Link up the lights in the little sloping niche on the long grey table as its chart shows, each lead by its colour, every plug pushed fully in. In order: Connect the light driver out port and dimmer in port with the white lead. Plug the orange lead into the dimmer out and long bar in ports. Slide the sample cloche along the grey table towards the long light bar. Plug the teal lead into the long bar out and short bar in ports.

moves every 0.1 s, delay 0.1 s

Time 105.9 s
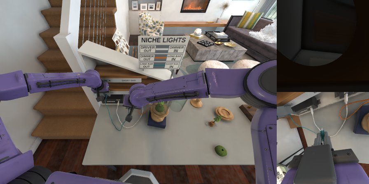C548 R485626335472589535595531499012e568536286 L444634367508594532600491500026e391548290

L498481489500500500507e490497487
L494477473e479498474
R499499501 L491480454501500500508e470503463
R494494505500500502500 L490488439e463512455
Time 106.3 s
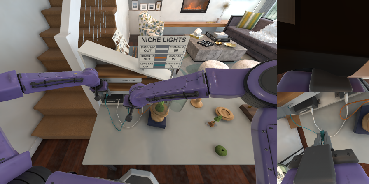C548 R485625335472589535595531499012e568536285 L444629364508594533600491500041e388547286

R488488512501500505500 L494495431e462522453
R479480522501500509500 L501501429e464537456
R472474532501500512500 L508503432e468552462
R466470538500500514500 L510504443500500501500e477551471
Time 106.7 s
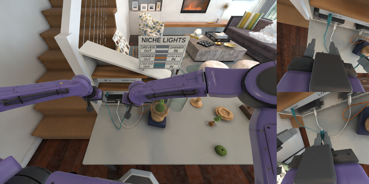C547 R482622338468588536594534499012e568538287 L441626344509594534600491501049e376554272

R461468540500500516500 L509503457e486542481
R454468532500499516500 L505502474e493523489
R449469523501499516500 Le497509495
R447472518501500516500
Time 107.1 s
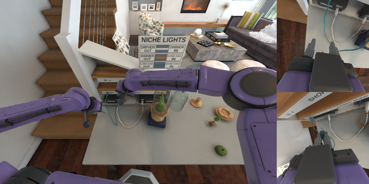C548 R470612350454582535587549499012e566545291 L444627328508594534600491500049e369569263

R451476518501500515500
R466483521501500511500
R482491522501500507500
R495498517
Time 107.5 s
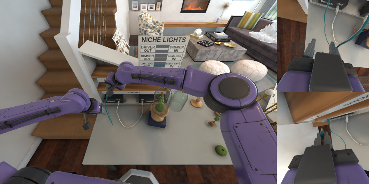C547 R454604357442573535578562500012e557551294 L444627326508594534600491501049e369568263

hold
R500500503
hold
hold
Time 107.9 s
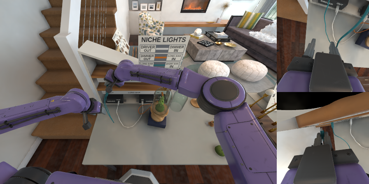C548 R453603361440571536576565500012e555554294 L444627326508594534600492501049e369568263

hold
R503502505499500500500
R505503509
R505504513
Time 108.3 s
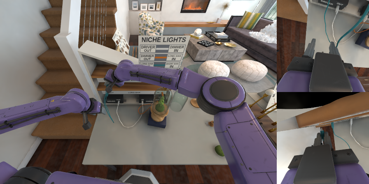C548 R453603361440571536576564500012e555554294 L444627326508594534600491501049e369568263

R503503513
R501501513
R500500512
R499500513
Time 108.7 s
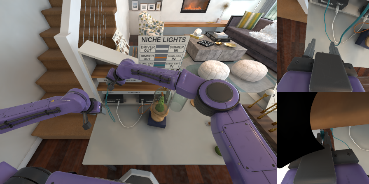C547 R454605365440572535577564499012e554557295 L444627326508594534600492501049e369568263

R499501515
hold
R499501512
hold
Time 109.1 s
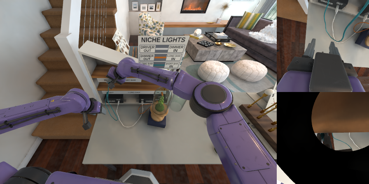C547 R454605368440572534577564499012e551560296 L444627327508594534600492501049e369568264

hold
hold
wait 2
R500500505501500500500
R500500501500500500514
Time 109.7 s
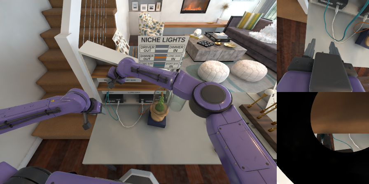C547 R454605368440572534577564499012e551560297 L444627327508594534600492501049e369568264

Re503501501
R500500500
R500500498500500500500
R502497497500500500506
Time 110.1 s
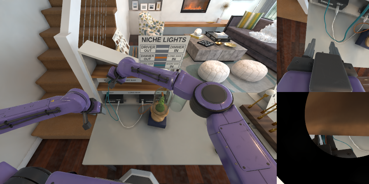C548 R454605367440573534577564499026e552560295 L444627326508594534600491501049e369568262

R506491495
R513485491500500499507
R526481482500500495500
R538481472500500490506
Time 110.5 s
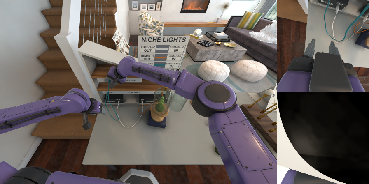C548 R455603366440573534577564499039e554558295 L444627326508594534600491501049e369568263

R548485462500500486500e540459485
R552490456500500483505e540459481
R553495454499500482500e538463479
R553497454499500482500e534464476
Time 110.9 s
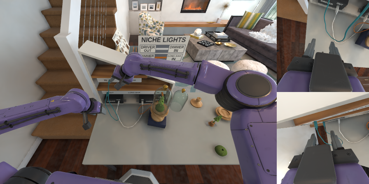C547 R469597356450579534584554499050e566546291 L444627327508594534600491501049e369569263

R553498455499500482500e531467474
R551497457499500483500e528471473
R543498464499500485500
R532498472499500489500
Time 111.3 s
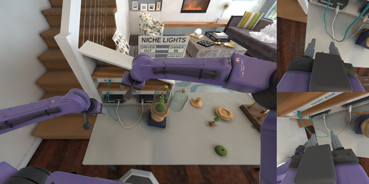C548 R486597341466587534593537499050e578535283 L444627326508594534600491501049e369569263

R519500484499500493500
R509500492
hold
hold
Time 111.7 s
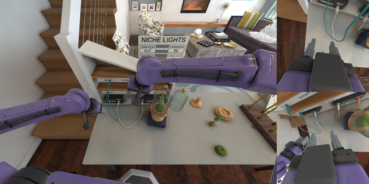C547 R494596334474590534596528499050e582530278 L444627327508594534600491501049e369568263

hold
hold
hold
hold
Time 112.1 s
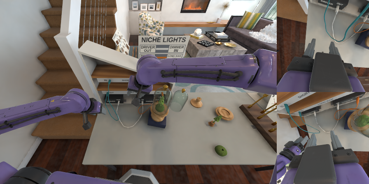C548 R494596334474591534596528499050e581530278 L444627326508594534600491501049e369568263

hold
hold
hold
hold
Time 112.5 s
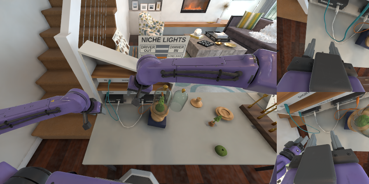C548 R494596334475591534596527499050e581530278 L444627326508594534600491501049e369568263

done
